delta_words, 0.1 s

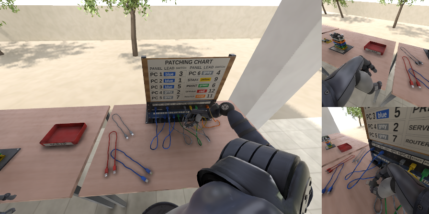R 161 512 412, -56 73 -39, -57 0 82, 5, tips 15 32 124, 16 59 125, 7 45 63, -10 43 56, -22 42 50. L -501 477 47, 47 77 44, 68 0 -73, 17, tips 15 -24 124, 15 -70 125, 7 -43 74, -10 -40 66, -21 -39 60. Base. Head -35 42. Camera 1471, 0 67 74, 100 0 0

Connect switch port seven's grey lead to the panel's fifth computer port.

R left 2 up 3 away 8 cw 9 close 5t500507498i501493498m500500500r500500500l501500500 L right 0 close 1t500500500i500500500m500500500r500500500l500500499 E501500
